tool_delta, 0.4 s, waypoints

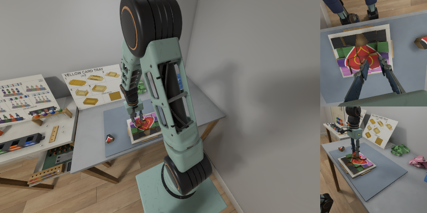R -153 613 413, 0 100 0, -89 0 -45, 35. Base. Camera 705, 0 75 66, 100 0 0

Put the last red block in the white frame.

R498498511500500500465
